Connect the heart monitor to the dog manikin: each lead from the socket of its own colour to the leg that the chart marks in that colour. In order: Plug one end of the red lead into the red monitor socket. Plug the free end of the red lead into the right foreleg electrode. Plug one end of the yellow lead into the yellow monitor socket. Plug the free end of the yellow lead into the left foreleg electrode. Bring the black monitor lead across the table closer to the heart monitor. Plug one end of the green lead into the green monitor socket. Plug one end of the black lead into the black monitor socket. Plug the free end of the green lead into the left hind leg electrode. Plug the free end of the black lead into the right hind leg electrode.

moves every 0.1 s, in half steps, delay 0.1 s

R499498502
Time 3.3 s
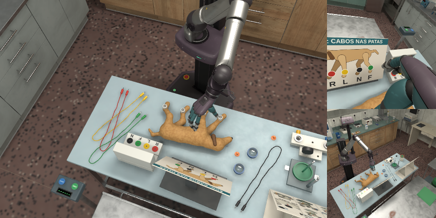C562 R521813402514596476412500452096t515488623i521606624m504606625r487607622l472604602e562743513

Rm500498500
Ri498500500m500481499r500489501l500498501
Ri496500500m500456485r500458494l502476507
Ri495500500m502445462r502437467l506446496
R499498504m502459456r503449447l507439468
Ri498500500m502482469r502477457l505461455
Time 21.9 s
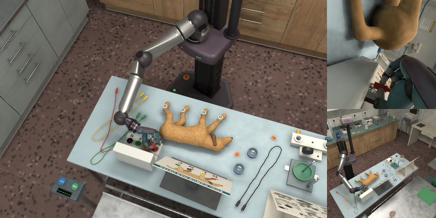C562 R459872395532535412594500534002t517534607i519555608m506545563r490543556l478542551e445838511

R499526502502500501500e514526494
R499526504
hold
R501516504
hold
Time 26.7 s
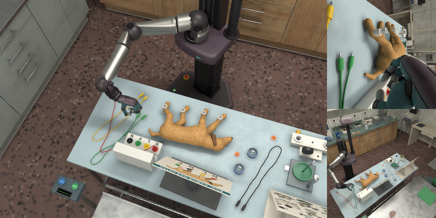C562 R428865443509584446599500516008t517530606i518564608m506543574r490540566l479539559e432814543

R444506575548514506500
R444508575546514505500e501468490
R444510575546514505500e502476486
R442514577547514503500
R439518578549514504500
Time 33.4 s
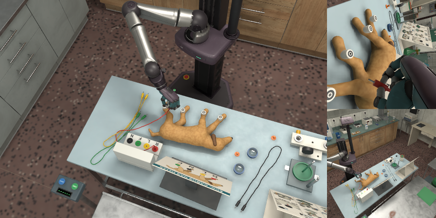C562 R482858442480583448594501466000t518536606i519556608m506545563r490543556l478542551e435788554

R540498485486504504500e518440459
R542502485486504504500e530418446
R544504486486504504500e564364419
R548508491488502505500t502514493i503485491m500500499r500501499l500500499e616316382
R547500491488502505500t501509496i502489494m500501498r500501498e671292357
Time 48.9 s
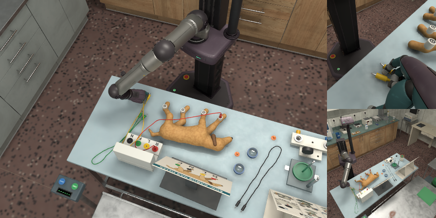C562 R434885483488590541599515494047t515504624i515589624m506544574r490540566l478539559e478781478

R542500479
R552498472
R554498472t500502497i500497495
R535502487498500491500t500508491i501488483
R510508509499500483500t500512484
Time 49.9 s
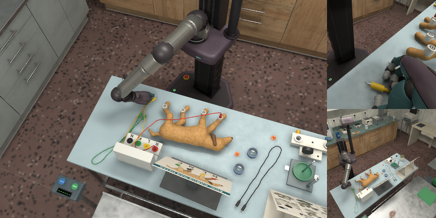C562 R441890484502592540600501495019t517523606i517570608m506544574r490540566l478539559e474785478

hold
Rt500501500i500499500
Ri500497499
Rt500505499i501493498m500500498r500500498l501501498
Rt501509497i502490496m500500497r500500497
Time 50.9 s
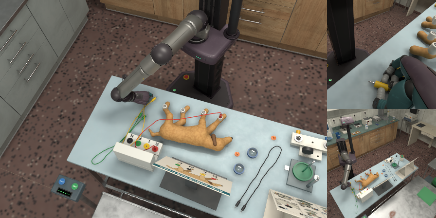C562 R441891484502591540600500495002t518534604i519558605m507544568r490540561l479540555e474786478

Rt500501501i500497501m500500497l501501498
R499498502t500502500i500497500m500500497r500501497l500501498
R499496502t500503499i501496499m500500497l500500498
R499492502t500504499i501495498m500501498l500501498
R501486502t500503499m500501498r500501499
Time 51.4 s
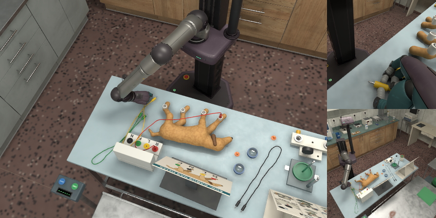C562 R441891484502591540600500495001t518535605i519557607m507544564r490541557l479541552e474786479

R501476502t500501499i500497498l500501499
R501466502r500501499
R499460502r499501499
R499458502
R499468502
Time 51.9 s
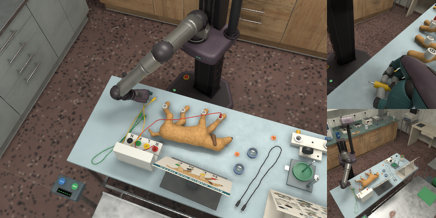C562 R441885484502592540600500495002t518534605i519558607m507545562r490542556l478542551e476782479

R501480502t500503499i501495498r500501500
hold
hold
hold
hold
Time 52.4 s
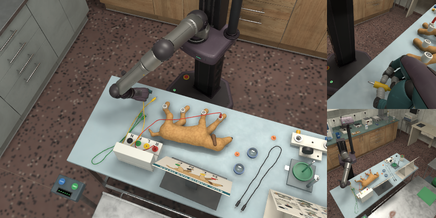C562 R441882484502591540600500495001t518534606i519557607m507545562r490543556l478542551e476780479

R503474476496500499500t500505498i501493497m500500501e502484507
R506448450492500500500t500507497i502491496
R508432417484498499500i502491495
R510434397477498501500t500508497i502490495
R507444383468498501500t500509496m500500499
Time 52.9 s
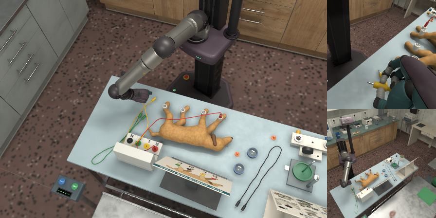C562 R442874474502594534600500495001t518534606i520556607m507545563r490543556l478542551e478775481

R505450378460498501500
R497458384456498502500t501510495i500490494
R488462390452498500500t501512493i500488492
R483464403451498502500t501514493i501487491
R480464413449498502500t502516491i503485489
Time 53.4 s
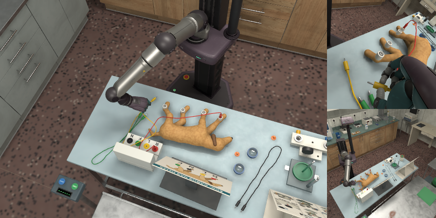C562 R441866449500600506600500497001t517534607i521556608m507545562r490543556l478542551e478772483

R485462423449498502500t502518490i501483488
R492460429450498500500t502515491i502485489
R498458435450498500500t502513493i503487491
R503458440450498500500t502509496i502490494r500501499
R506456445449498502500t501508496
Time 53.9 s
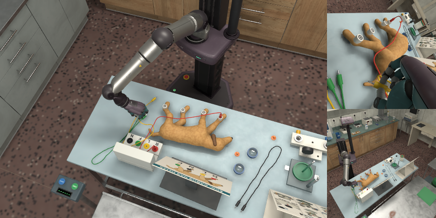C562 R439858433500596472600500498001t518534606i520556608m507545562r490543556l478542551e476767487

R509458448449498502500i501491494
R510460451450496500500
R512464453450498500500
R510468453450498500500
R511472455450498500500e481490523
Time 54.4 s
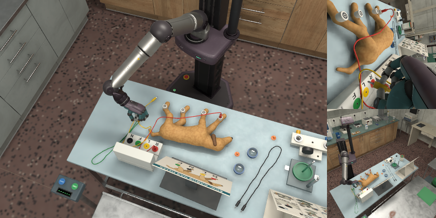C562 R441850421500581441600500500001t517534606i520556608m507545562r490544556l478542551e475762492

R511480455450498500500e475498522
R513486456451496498500
R513494456451496498500
R515504455451498498500
R514518452451498498500
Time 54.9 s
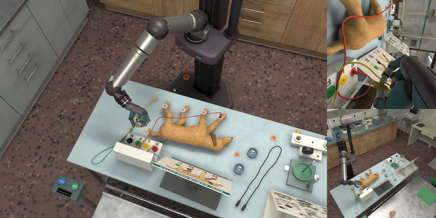C562 R443847411502557418600500503001t517534606i520556608m507545562r490544556l478542551e469763495

R517530451452498499500
R515550448456498500500
R515566448463498499500t502510496i501490493
R514574460473500500500t502508496
R509572478485500500500i502491494
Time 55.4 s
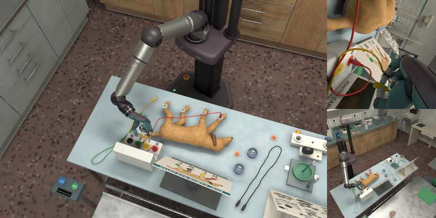C562 R446856400504532405600500504001t518534606i519556608m507545562r490544556l478542551e462777492

R505550491t501510495i502491495
hold
hold
Ri501491495
hold
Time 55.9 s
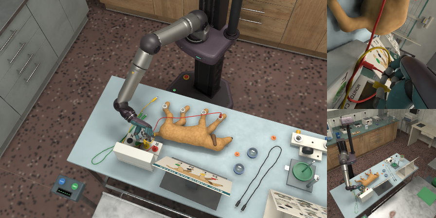C562 R447862398504529405600500504001t518534606i519556608m507545562r490544556l478542551e461782490

hold
hold
R501514504
R503526505
R503534505
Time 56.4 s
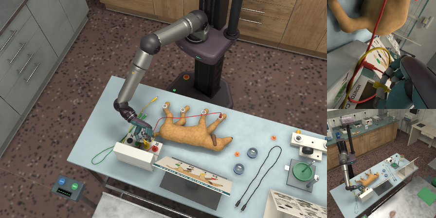C562 R447864398504530405600500504001t518534606i519556608m507545562r490544556l478542551e461783490

R501528502
R501522502
R501516502
R501512502
R501510502
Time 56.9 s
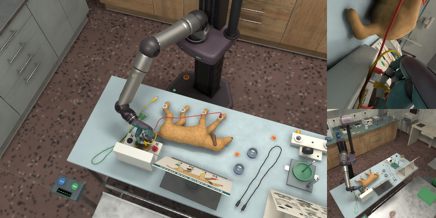C562 R447869399504530405600500504001t518534606i519556608m507545562r490544556l478542551e460787489

R499510502
R499508502
R499506502
hold
hold
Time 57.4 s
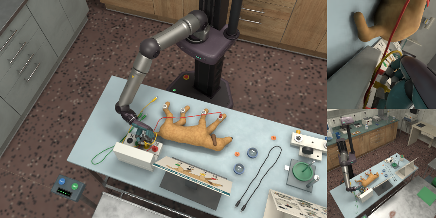C562 R447871398504530405600500504001t518534606i519556608m507545562r490544556l478542551e460788489

hold
R501504502
R501510502
R501514502t501511495i502490494
R501518502t501513494i502488493
R502518501t502514493i503487492
R499520502t502516491i502484490
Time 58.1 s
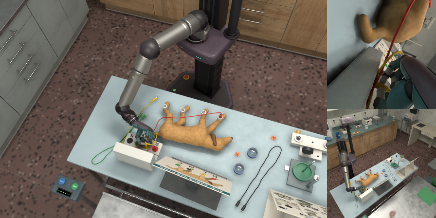C562 R447872398504529404600500504001t517535606i521557609m507545562r490544556l478542551e460790489

R499522502t504517490i502483488
R501522502t505519489i504481487
R501518502
Rt504519489
hold
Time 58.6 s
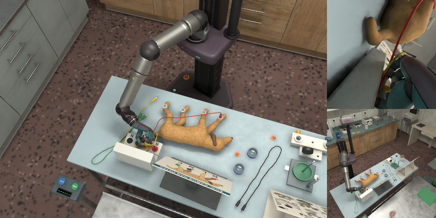C562 R447874398504529404600500504000t515535606i519556609m507545562r490544556l478542551e459792488

hold
hold
R501506502t505517490i504482488
R501498502t504513493i503486491
R501494502t504510495i502489493
R501492502t504508496i502490494
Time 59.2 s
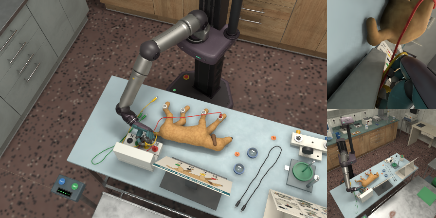C562 R447874398504530405600500504000t515535606i518557609m507545562r490544556l478542551e459792488

Rt503507497i502492495
Rt502506497i501493496
Rt502504499i501495498
Rt501503499i500496498m500500502r500499502l500499501
Rm500499504r500498503l501499502
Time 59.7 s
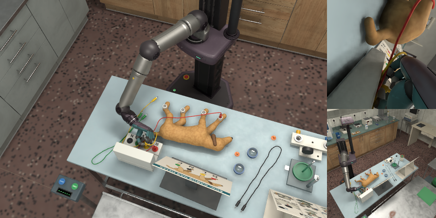C562 R447874399504530405600500504001t517534606i518556609m507545563r490543556l478542551e459791488

Rr500498503l501499503
Rt501503499i501497498m500499503l500500501
Rt501500500i500501499m500499503r500498503l501498502
Rt501497501i500505499m500498504r500497504l501497503
Rt500496501i499506499m500500506r500499506l500499506
Ri499505500r500501504l500501504
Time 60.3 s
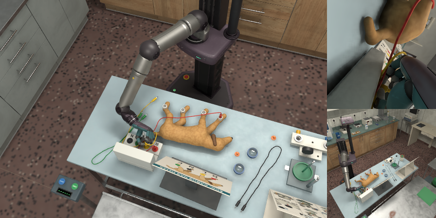C562 R447874398504530405600500504003t517533607i518559608m507542569r490539562l479538556e459791488

Rt500499499m500501504r500501503l500501503
R501498511
R501494525
R499486546
R497476560
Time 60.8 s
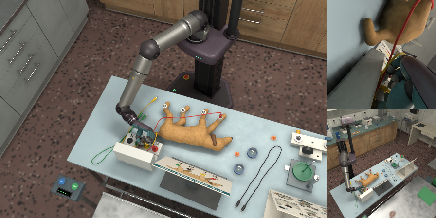C562 R447873400504530405600500504007t517531606i518563608m507543574r490540566l479539559e459789489

R498474558
R499480539
hold
hold
hold
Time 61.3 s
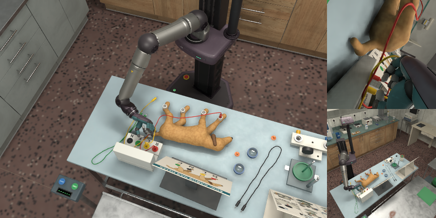C562 R447870408504530405600500504007t517531606i518563608m507543574r490540566l479539559e458783492

R475496528
R450492556e473500529
R431490584504502499500e466490544
R433488593510506501500e475476543
R451490588523512500500
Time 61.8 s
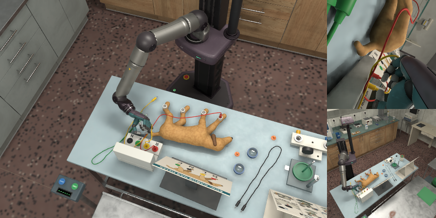C562 R440869417503531405600500503007t517531606i518563608m507543574r490540566l479539559e454781498

R470490574532516499500
R490492564540520499500
R501492554542522498500
R511494549545524497500
R514494546543524494500
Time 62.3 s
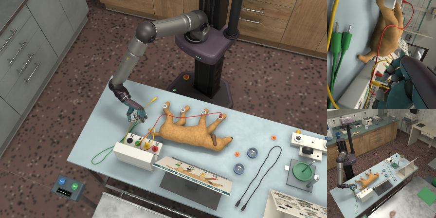C562 R434869431493551414600500491007t517531606i518563608m507543574r490540566l479539559e460769500

R517496542544524492500
R517496541544522492500
R516496538545522490500
R516496536543522490500
R515498536543524488500
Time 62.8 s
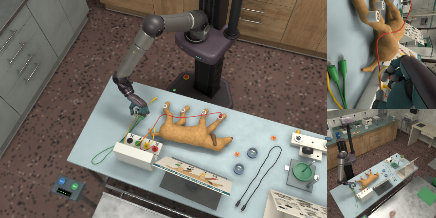C562 R437869440484575436597500476007t517531606i518563608m507543574r490540566l479539559e469759498

R515498536541524487500
R515498534542522485500
R513500535542522485500
R513500535541522483500
R513500535541524481500t500496500i500504500
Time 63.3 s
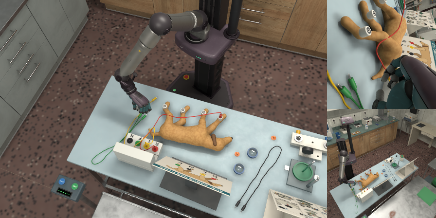C562 R440870447484591463592500460007t517531606i518563608m507543574r490540566l479539559e477756495

R513502535539524480500
R510504536540524478500
R511506534538522478500
R510506536538522476500
R512508537536522475500
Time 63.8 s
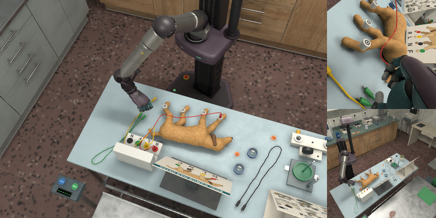C562 R443871455495599491584499446013t517527606i518567608m507543574r490540566l479539559e479758492

R512510539535522475500
R511512541535524473500
R512516543533524472500
R512522545534524470500
R516530544532522470500
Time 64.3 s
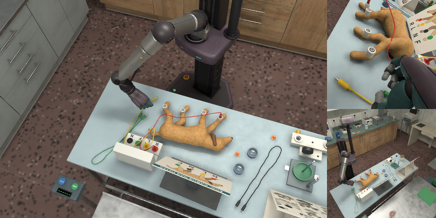C562 R446873464513598514574500433013t517527606i518567608m507543574r490540566l479539559e476764489

R517540542526518474500
R520546539518514480500
R514538529510508488500
R509522517
hold
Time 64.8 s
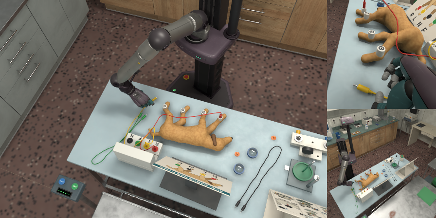C562 R449881472530592526567500425013t517527606i518567608m507543574r490540566l479539559e472771487

hold
hold
R513518512502500501500
R526536524
R533548530
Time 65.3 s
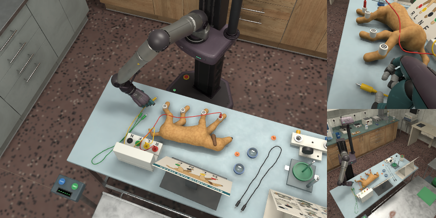C562 R451884473530591527566500425013t517527606i518567608m507543574r490540566l479539559e472772486

R528544527
R520536518
R511528512500500500500
R507520506
hold
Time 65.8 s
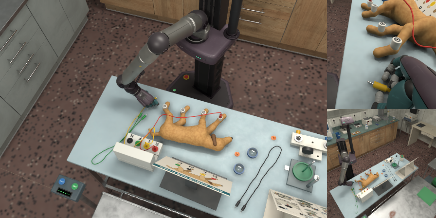C562 R455891477530591527566500425013t517527606i518567608m507543574r490540566l479539559e471776485

hold
Rt500505500i500495500
hold
hold
Ri500496501
R499500502i500496501
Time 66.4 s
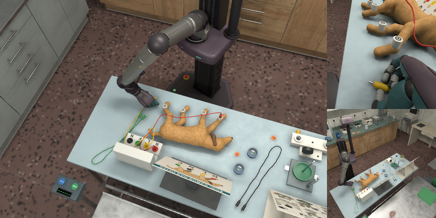C562 R455891477530591527566500425007t518531606i518563607m507543574r490540566l479539559e471776485

Rt499502501i500496501
R499498504t500503500i501495500
R499492504t500504500i501495500
R501486502t500499500i500499500
R501474502t500503498i500497498m500500499r500500499l500500499
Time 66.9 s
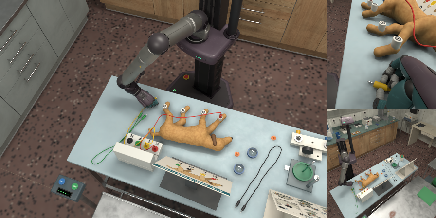C562 R455891477530591527566500425002t518533607i519557608m507543574r490540566l479539559e471775485

R501466502t501506496i501494496m500500497r500500497l500500497
R501458502t501504498i501497498l501500497
R499458502t501504498i501496498m500500497r500500497
R499468502t500504499m500500497r500500497l501501498
R499482502m500500497l500500498
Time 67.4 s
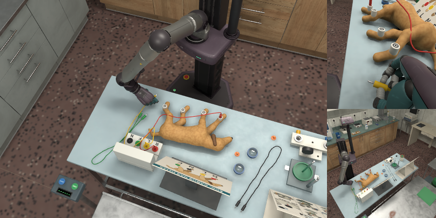C562 R455884477530591527566500425001t518534606i519557607m507543571r490540562l479539556e474770486

Rm500500497r500500497l500500498
Rm500500497r500500497l500500498
hold
Rm500500497r500501498l500501498
Rt501506497i501493497e485492516
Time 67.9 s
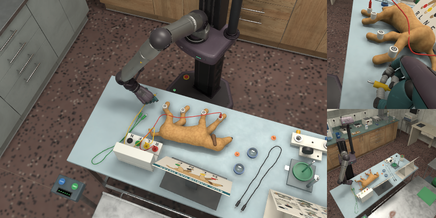C562 R455883477530591527566500425001t518534606i519557607m507543566r490540558l479540553e474769487

Rt501508496i501492496m500501498e469484535
Rt501509496i501491496m500501498r499501499l500501499e455476553
Re450474563
Rm500501499l500501499e449478566
Rr500501499e449482568
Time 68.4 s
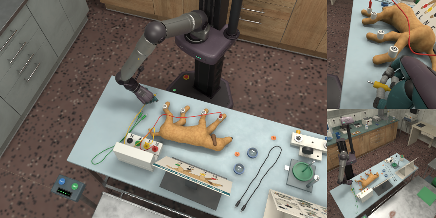C562 R455883477530591528566500425001t518534606i519556608m507545563r490541557l478541551e466765496

Re451486569
R502484494e463482562
R504452480496500505500e494462548
R510420465491500510500
R516404453481500522500
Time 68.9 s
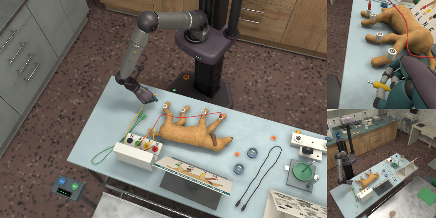C562 R455877474528592526566501425001t518534606i519556608m507545563r490542556l478542551e462759507

R523406449473500528500
R523418449467500534500
R524430453466500536500
R524440459466500538500
R526444462466500538500
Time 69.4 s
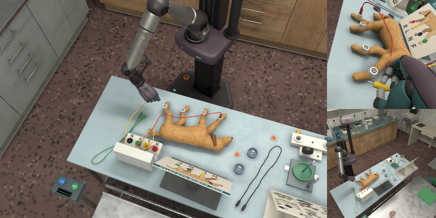C562 R459862463507600507566500425001t518534606i519556608m507545563r490542556l478542551e476742515

R528448462466500538500
R528450460466500538500
R530454461466500538500
R533454458464500537500
R538452457464500537500e535470550
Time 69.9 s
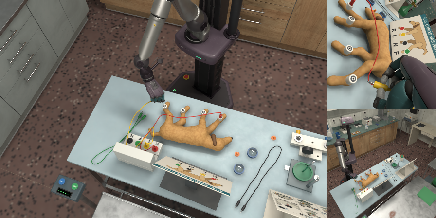C562 R463852454481597483566500425001t518534606i519556608m507545563r490542556l478542551e487733524

R544450448466500538500
R557444440466500538500r500501499
R570444433468500537500
R578448433472500531500t502510495
R579456438475502528500
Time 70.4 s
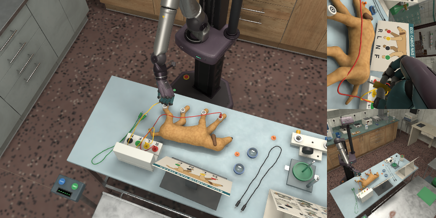C562 R474841441458583462566500425001t518534606i519556608m507545563r490543556l478542551e494728531

R580462442478502525500
R581468443479504523500t501509496
R586470442481504523500
R592472442481504523500
R597474441481504522500
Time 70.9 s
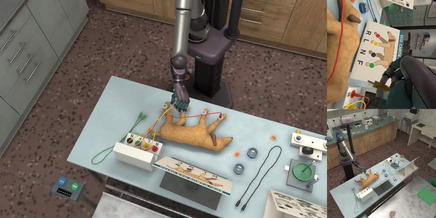C562 R490834428445569453565500424001t518534606i519556608m507545563r490543556l478542551e508727525

R605478439482504520500e581508459
R614482438484506518500e582514455
R623486436487506517500t501510495i502491495
R629488436490508514500t501509496i502492496
R631492436493508510500
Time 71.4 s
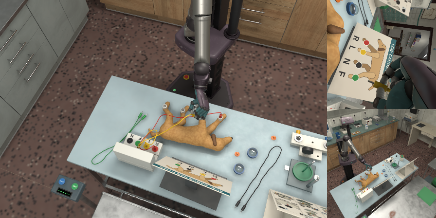C562 R512830414436557449562500422001t518534606i519556608m507545563r490543556l478542551e525729516

R635496440494508507500i501492495
R635500444494508505500
R639504447496508505500
R634510464496508505500
R626520489496508505500
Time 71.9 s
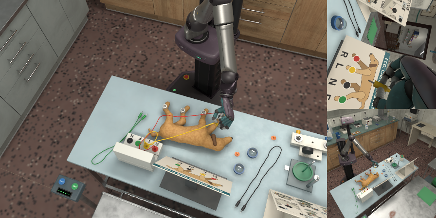C562 R539830402430552451558500418001t518535606i519556608m507545563r490543556l478542551e543737509

R587528530496508505500
R529532571494508505500
R473530600493510508500
R435528614490510514500t501510495i502491494
R420528616489512517500t501512494i502489493
